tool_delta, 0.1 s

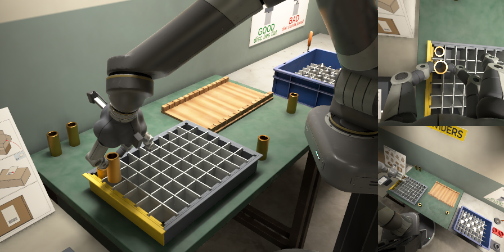R -176 516 725, -26 90 36, 66 -10 74, 27, tips 0 -27 175, 30 100 175, 0 23 177, -30 95 177. Base. Camera 1501, 1 51 86, 100 -2 0

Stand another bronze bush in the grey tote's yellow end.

R490499519500500500485t500523491i500500500m500466484r500500500 B500500500
